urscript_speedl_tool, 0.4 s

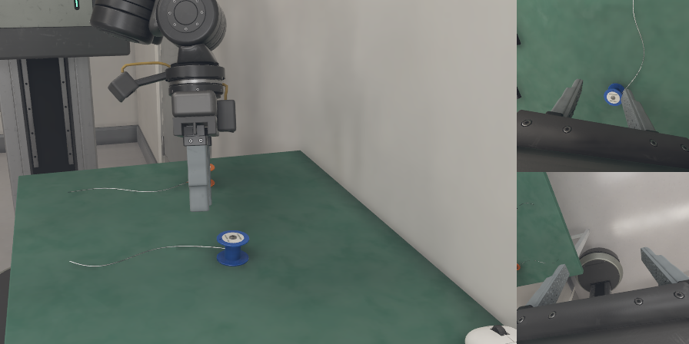R -452 105 676, 0 100 0, -95 0 -32, 110. L -59 292 636, 7 94 -34, -3 34 94, 60. Camera 1138, 1 37 93, 100 -3 0

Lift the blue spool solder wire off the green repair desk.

speedl(in_tool([0.000, 0.000, 0.000, 0.00, 0.00, 0.00]), a=5) # right
rq_move(0) # right
speedl(in_tool([0.043, 0.067, 0.021, -0.33, 0.05, 0.00]), a=5) # left
rq_move(186) # left
